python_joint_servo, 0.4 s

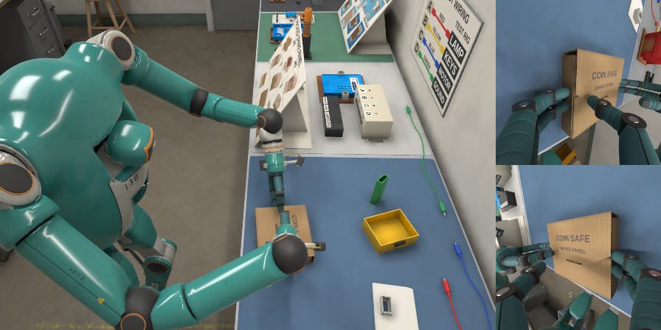R joints 52 27 -22 76 77 -88 115, 518 -60 72, -5 65 -76, 13 -75 -65, 97, tips 0 -57 146, 12 56 146, -12 57 147. L joints 37 31 -23 96 66 -73 139, 493 66 40, 20 -65 -73, 15 -72 68, 26, tips 0 22 146, 12 -21 146, -12 -22 147. Torso joints 481. Base. Camera 534 -596 881, -13 69 -72, 99 15 -3
right.servo_j([0.904, 0.473, -0.390, 1.332, 1.343, -1.533, 2.010])
right.gripper.move(0.097)
right.move_thumb(0.000, -0.057, 0.146)
right.move_index(0.012, 0.056, 0.146)
right.move_middle(-0.012, 0.057, 0.147)
left.servo_j([0.649, 0.534, -0.409, 1.679, 1.152, -1.273, 2.424])
left.gripper.move(0.026)
left.move_thumb(0.000, 0.022, 0.146)
left.move_index(0.012, -0.021, 0.146)
left.move_middle(-0.012, -0.022, 0.147)
torso.move(0.481)
base.move(0.000, 0.000, 0.000)

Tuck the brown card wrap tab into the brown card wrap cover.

right.servo_j([0.903, 0.471, -0.390, 1.331, 1.343, -1.530, 2.009])
right.gripper.move(0.095)
right.move_thumb(0.000, -0.057, 0.145)
right.move_index(0.012, 0.056, 0.147)
right.move_middle(-0.012, 0.053, 0.147)
left.servo_j([0.653, 0.529, -0.412, 1.677, 1.148, -1.272, 2.427])
left.move_middle(-0.012, -0.019, 0.146)
